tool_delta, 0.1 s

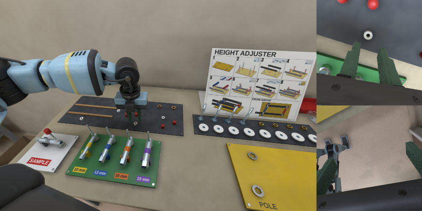R 533 148 -63, 0 100 0, 95 0 -32, 110. L -97 387 343, -1 100 -1, 100 1 -2, 28. Base. Head 18 43. Camera 1246, 0 68 74, 100 0 0

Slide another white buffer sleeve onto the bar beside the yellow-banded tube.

R500500500500500500500 L535459502500501495500 B500500500 E499500
